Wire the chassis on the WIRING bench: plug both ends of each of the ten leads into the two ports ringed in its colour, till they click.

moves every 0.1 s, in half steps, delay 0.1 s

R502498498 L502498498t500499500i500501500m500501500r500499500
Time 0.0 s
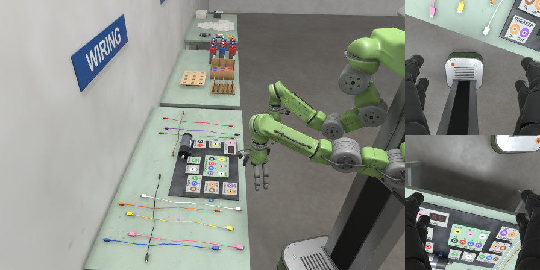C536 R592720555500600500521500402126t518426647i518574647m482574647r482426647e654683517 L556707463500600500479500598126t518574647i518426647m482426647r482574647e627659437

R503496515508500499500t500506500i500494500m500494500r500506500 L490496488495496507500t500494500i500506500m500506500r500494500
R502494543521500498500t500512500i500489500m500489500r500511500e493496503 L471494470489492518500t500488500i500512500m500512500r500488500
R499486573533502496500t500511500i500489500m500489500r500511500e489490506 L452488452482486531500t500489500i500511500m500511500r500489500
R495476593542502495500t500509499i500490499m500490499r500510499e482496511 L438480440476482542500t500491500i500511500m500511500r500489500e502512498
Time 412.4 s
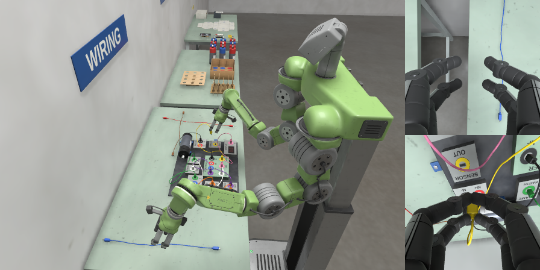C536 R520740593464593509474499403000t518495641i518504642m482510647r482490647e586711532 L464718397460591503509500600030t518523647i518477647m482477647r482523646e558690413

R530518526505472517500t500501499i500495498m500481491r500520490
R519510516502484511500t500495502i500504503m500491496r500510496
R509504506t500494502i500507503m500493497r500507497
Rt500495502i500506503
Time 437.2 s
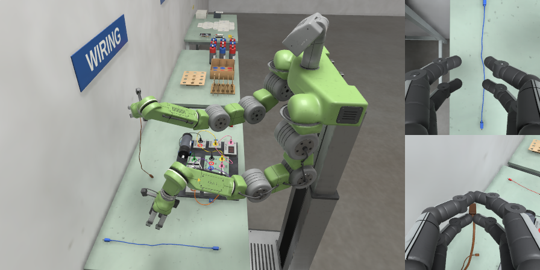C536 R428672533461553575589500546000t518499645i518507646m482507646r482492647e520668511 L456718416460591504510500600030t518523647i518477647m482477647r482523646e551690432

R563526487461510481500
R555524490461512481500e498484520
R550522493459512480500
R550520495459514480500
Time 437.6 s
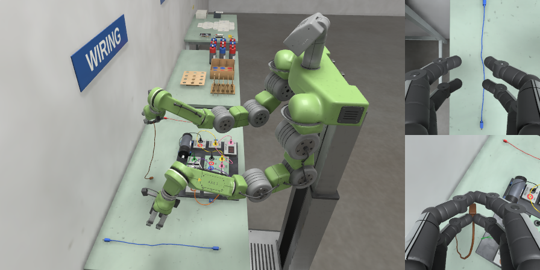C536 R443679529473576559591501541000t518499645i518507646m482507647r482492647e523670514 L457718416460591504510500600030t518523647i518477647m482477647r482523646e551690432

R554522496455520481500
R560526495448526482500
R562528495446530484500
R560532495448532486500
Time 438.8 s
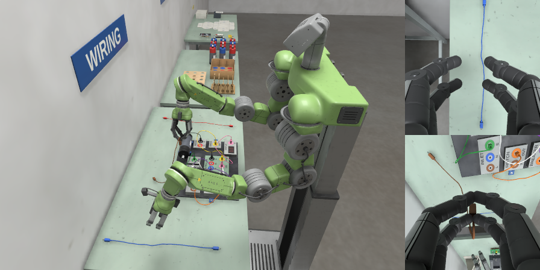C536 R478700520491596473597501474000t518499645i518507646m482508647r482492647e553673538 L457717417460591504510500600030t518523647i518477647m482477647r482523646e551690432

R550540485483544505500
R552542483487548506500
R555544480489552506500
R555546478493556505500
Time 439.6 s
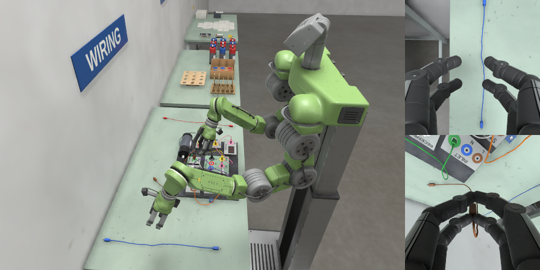C536 R498718511461589477551501414000t518499645i518507646m482508647r482492647e590698538 L457718417460591504510500600030t518523647i518477647m482477647r482523646e551690432

R536540480501558494500
R534536480501556494500
R532534480501556494500
R528530481499554494500
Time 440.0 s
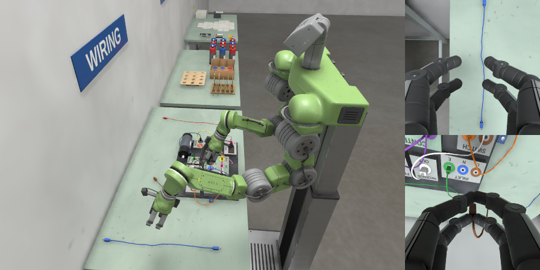C536 R506727507458591496510501400000t518499645i518507646m482508647r482492647e597698541 L456718417460591504510500600030t518523647i518477647m482477647r482523646e551690432

R526530482497552493500
R524530482497554493500
R524530482497556493500
R522530480495556493500
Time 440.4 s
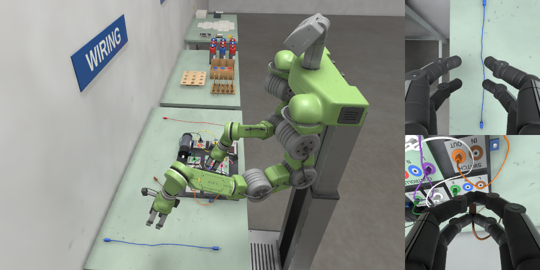C536 R511734503464592512470500405000t518499645i518507646m482508647r482492647e594696540 L457718417460591504510500600030t518523647i518477647m482477647r482523646e551690432

R522530482495558493500
R521530484495558493500
R517524487495546495500
R510514492496530497500
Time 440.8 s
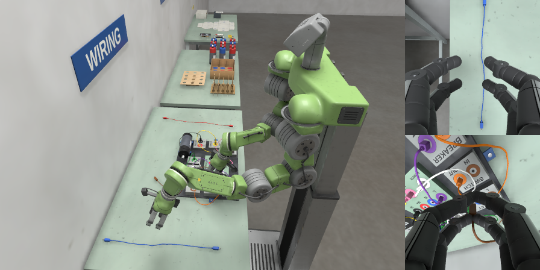C536 R516741499476594522433501425000t518499645i518507646m482508647r482492647e588693536 L456718417460591504510500600030t518523647i518477647m482477647r482523646e551690432

R507504497498514500500
R504500501
hold
hold
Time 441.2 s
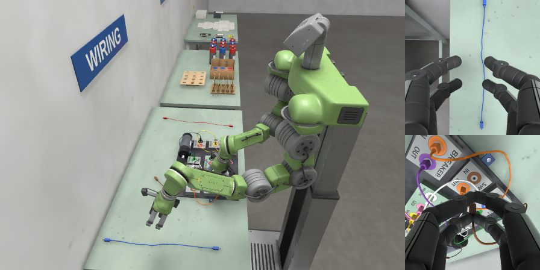C536 R517743498480595524424500435000t518499645i518507646m482508647r482492647e587692535 L456718417460591504510500600030t518523647i518477647m482477647r482523646e551690432

hold
hold
R521514461500502498500e488514486 Le500498500
R535530431501502496500
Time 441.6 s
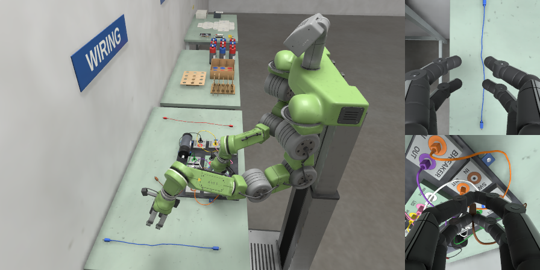C536 R517743498480595524424500435000t518499645i518507646m482508647r482492647e587692535 L456718417460591504510500600030t518523647i518477647m482477647r482523646e551690432

R518544457
R491550502
R479550527
R481542527
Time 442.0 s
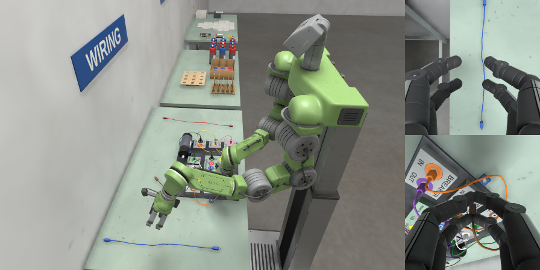C536 R520752490482595525423502436000t518499645i518507646m482508647r482492647e584696531 L457718416460591504510500600030t518523647i518477647m482477647r482523646e551690432

R488532520
R494520513
R498510512
R504504511
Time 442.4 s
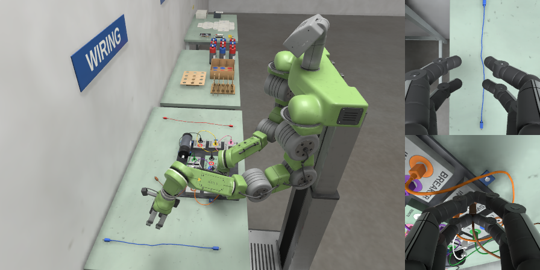C536 R516759495482595524423502436000t518499645i518507646m482508647r482492647e584699532 L456718417460591504510500600030t518523647i518477647m482477647r482523646e551690432

R506500509
R505500507
hold
R504502503
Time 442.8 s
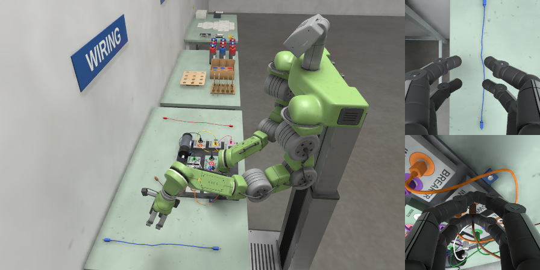C536 R517760496482595524423502436000t518499645i518507646m482508647r482492647e585700533 L457718417460591504510500600030t518523647i518477647m482477647r482523646e551690432

R504506501
R502510500
R502510500
R504510503
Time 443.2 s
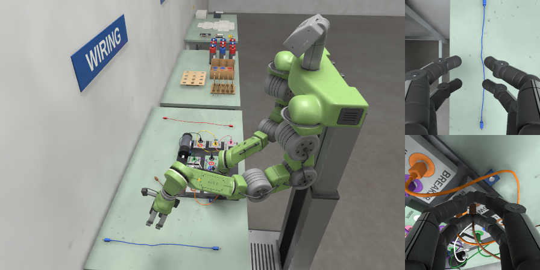C536 R517761497482595525423502436000t518499645i518507646m482508647r482492647e585700533 L456718417460591504510500600030t518523647i518477647m482477647r482523646e551690432

hold
R501506504
hold
hold
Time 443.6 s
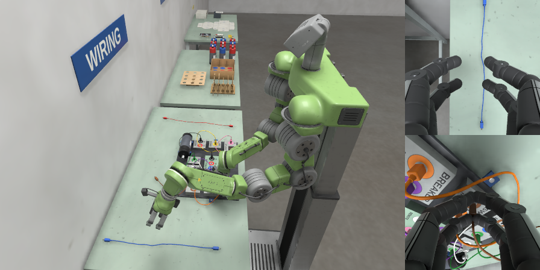C536 R517761496482595524423502436000t518499645i518507646m482508647r482492647e585700533 L457718416460591504510500600030t518523647i518477647m482477647r482523646e551690432

R501510504
R501516506
R503518507
R503520507
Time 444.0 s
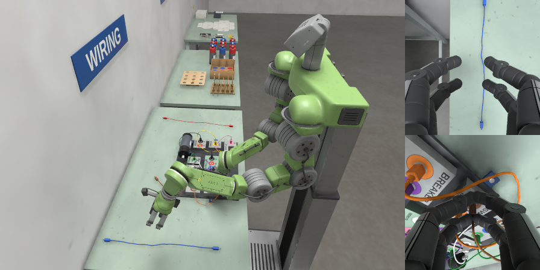C536 R517762496481595524423502436000t518499645i518507646m482508646r482492647e585701533 L457718416460591504510500600030t518523647i518477647m482477647r482523646e551690432

R503520507
R502524509
hold
hold
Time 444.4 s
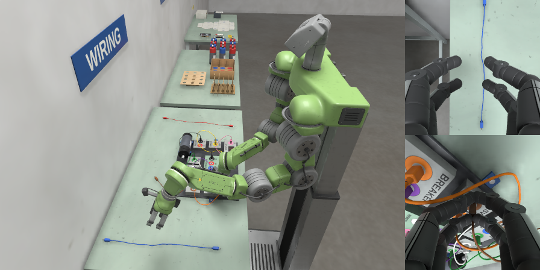C536 R517763496481595525423501436000t518499645i518507646m482508646r482492647e585701533 L457717416459591504510500600030t518523647i518477647m482477647r482523646e551690432

R503516507
R501508504 L498500502
R501506504
hold
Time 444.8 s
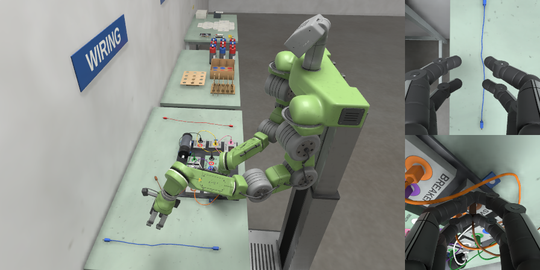C536 R517763496481595525423501436000t518499645i518507646m482507646r482492647e585701533 L457718416459591504510500600030t518523647i518477647m482477647r482523646e551690432

hold
hold
hold
hold
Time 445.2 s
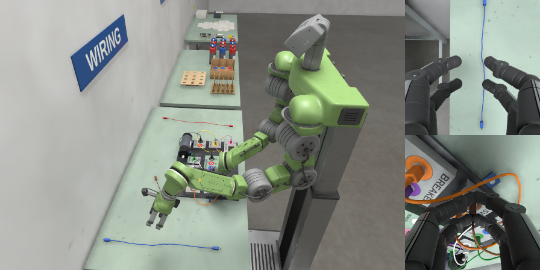C536 R517763496481595524423501436000t518499645i518507646m482508646r482492647e585701533 L457718416460591504510500600030t518523647i518477647m482477647r482523646e551690432

R501510504
R503516507
R503520507
R502524509
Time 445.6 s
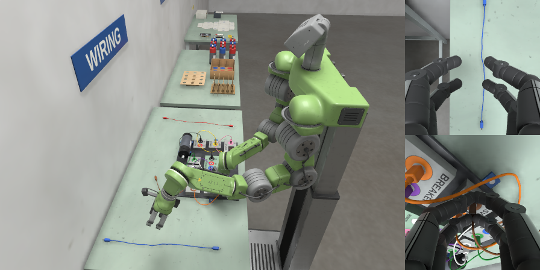C536 R517763496481595524423501436000t518499645i518507646m482508646r482492647e585701533 L457717416459591504510500600030t518523647i518477647m482477647r482523646e551690432

R502528509
R504532511
R504534511
R504532511
